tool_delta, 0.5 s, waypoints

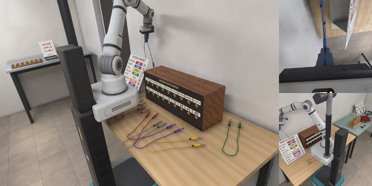R 25 291 1618, -16 95 27, -89 -2 -46, 3. Base. Camera 682, -5 43 90, 99 11 0

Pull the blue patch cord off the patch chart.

R429513426505492513498 B500500500
